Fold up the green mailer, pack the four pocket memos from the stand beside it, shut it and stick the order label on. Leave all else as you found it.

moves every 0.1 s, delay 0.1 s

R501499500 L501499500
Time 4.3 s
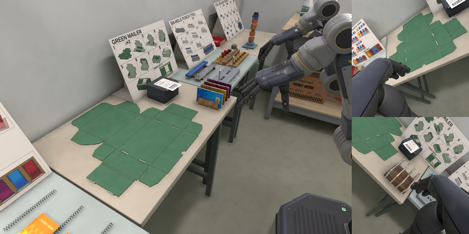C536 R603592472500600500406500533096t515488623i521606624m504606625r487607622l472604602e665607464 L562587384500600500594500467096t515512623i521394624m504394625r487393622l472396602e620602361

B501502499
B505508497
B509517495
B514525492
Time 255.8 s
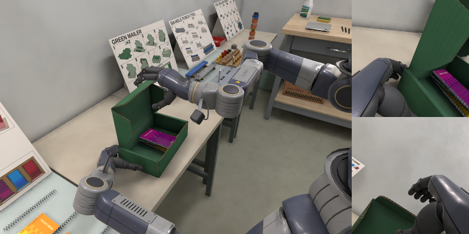C536 R482585396428560534446420525071t515504624i521589625m504590625r488589621l473591608e571574441 L463640385556556561572505430096t515512623i521394624m504394625r487393622l472397603e518632297

R492486516495501489500
R485482522494500487500e507484504
R481478525493500486500
R478480527493500485500
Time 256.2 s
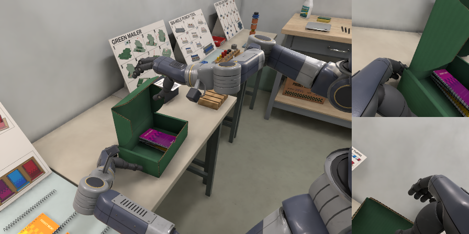C536 R479580402439573530434432531071t515504624i521589625m504590625r488590621l472591608e573569443 L462640385556556561572505430096t515512623i521394624m504394625r487393622l472397603e518633298

R475486527493500486500
R473496525494500487500e492494491
R474504522494499489500e489497489
R484505514496500493500
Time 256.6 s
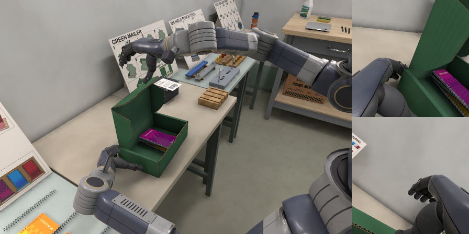C536 R469575413456587521421451538071t515504624i521589625m504590625r488590621l472591608e572564441 L463640385556556561572505430096t515512623i521394624m504394625r487393622l472397603e518633297

R495502506
hold
hold
hold
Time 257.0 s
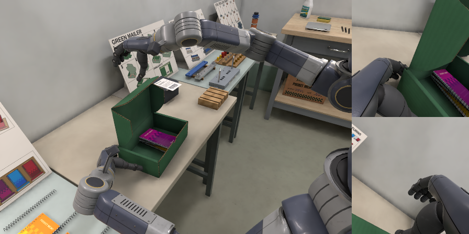C536 R464576417462591518418458539071t515504624i521589625m504590625r488590621l472591608e570564439 L462640385556556561572505430096t515512623i521394624m504394625r487393622l472397603e518633297

hold
hold
hold
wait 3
R502501499 L500499500500501501500t500497501i500502501m500502500r500501500l500501501
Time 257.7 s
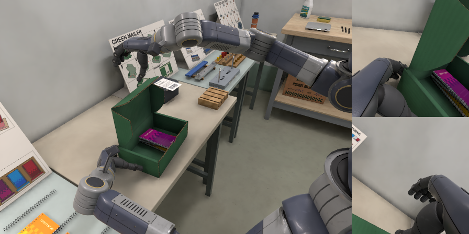C536 R465577417462591518418458539071t515504624i521589625m504590625r488590621l472591608e570564439 L463640385556556561572505430096t515512623i521394624m504394625r487393622l472397603e518632297

R504505498 L495498499498505506500t500486501i500514501m500510500r500509500l500508504
R506510498 L489497498497509511500t500484501i500516501m500513500r500512500l500509505
R505513498501500500500 L487497498496511513500i500512500m500513500r500511500l500508504
R505513498 L488496499496512514500t500491500i500504500m500512500r500511500l500509503
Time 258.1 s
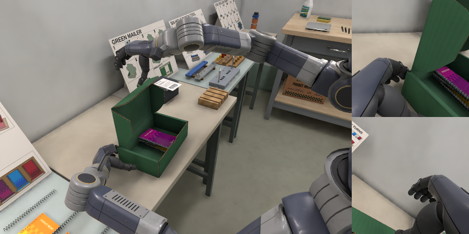C536 R466580416462591518418458539071t515504624i521589625m504590625r488590621l472591608e570565440 L459640384555563554564510424076t515498624i521409625m504405625r487404622l472404607e514629299

R510510496500500499500 L490495498496513514500i500506500m500505500r500510500l500505502
R515508494499500498500 L491495497496512514500m500505500r500505500l500504501
R517508493498500498500e505501505 L492495498497512514500t500494500i500502500m499500500r500503500l500502500
R517509493498500497500e505501505 L493495500497512514500t500499500i500501500m499502500l500502500
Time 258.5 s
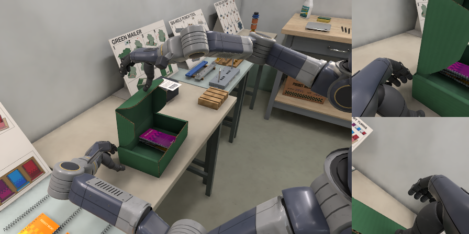C536 R470584414463591518417459539070t515505624i521589625m504590625r488590621l472591608e572567441 L454639383549577541545517413062t515491625i521415625m504414625r487414622l473412609e506619302

R517510493499500497500t500499500e504501504 L495494503496512514500t500495500i500504500m500502500
R516511493499500497500 L497494506496512514500t500502500i500501500
R516511493499500497500 L497495508496511514500m500501500
R515512494498500497500 L498495509496511514500
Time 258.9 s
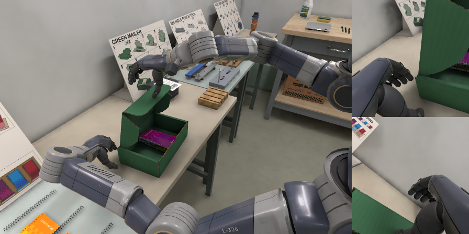C536 R477589411467593516416464540069t515506624i521589625m504590625r488590621l472591608e574568443 L451637384538588528524520405057t515489625i521417625m504416625r488415622l473413609e502610307

R514513494498500497500t500498500 L499496508496512514500
R514514494499500497500t499497500 L500496508496512514500
R513515495499500497500t500498500 L502496508497512513500
R512515495499500497500t501500500 L504497509497512513500
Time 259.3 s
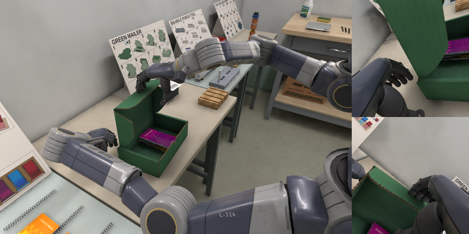C536 R483595408471595514415468541072t515504624i521590625m504591625r488590621l472591608e575570445 L449636387523596518503517402060t515490625i521416625m504416625r488415622l473413609e500604312

R511518496499500496500t500501500m501498500 L506497514496512514500
R510520496498500496500e502505502 L508497519496512514500
R509522496498500495500m501496501e502506502 L509497522496512514500
R508522497498500495500i500495500m500499500 L510497524497511514500e501493514
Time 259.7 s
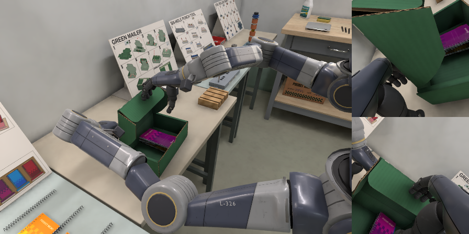C536 R487601406474596512414471541072t515504624i521593625m504589625r488590621l472591608e576573446 L451635394505599510481510402060t515490625i521416625m504416625r488415622l473413609e500600317

R505513498 L513497526497511513500
Ri500498500 L516496528497510511500
R501501500 L523497535498506507500
Rm500501500 L526497539
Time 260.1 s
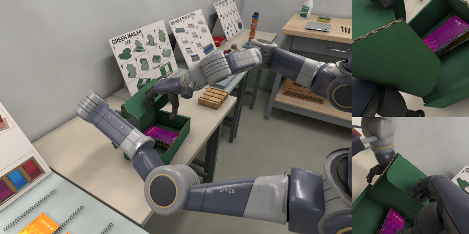C536 R489606405477597511413475542068t515504624i521586625m504589625r488590621l472591608e577574447 L456634405488599506465502406060t515491625i521416625m504416625r487415622l473413609e501598323

Ri500503500 L518498527t501500500
L508499510
Ri500504500
hold
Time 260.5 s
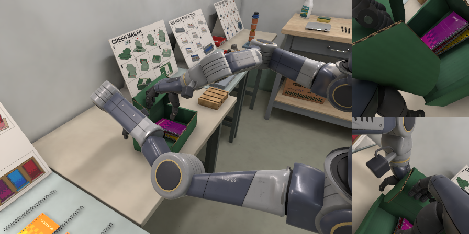C536 R489606405477597511413475542068t515504624i521586625m504588625r488590621l472591608e577574447 L461634415487599506464501407060t515491625i521416625m504416625r487415622l473413609e503596330

R500498499t500497500i501508500m500505500r500503500l500503499
R501490500499500498500t500489500i501518499m499514500r500510500l500509496
R501481500498500497500t500484498i501522497m499522499r500514500l501510495
R500477501498500496500i500518496m500514500l500508496
